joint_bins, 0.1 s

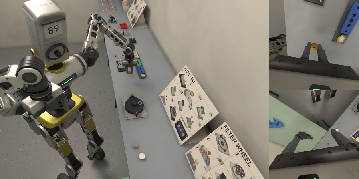R joints 159 46 -120 98 -42 109 -132, 327 -236 1313, 0 0 -100, 0 100 0, 110. L joints 59 131 -94 119 95 -56 -59, 123 536 937, 0 0 -100, 72 70 0, 24. Torso joints 461. Base. Camera 769 -427 1833, -38 62 -68, 84 55 3

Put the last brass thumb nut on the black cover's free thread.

128 128 128 128 128 128 128 255 126 118 135 131 126 125 156 1 128 128 128 128
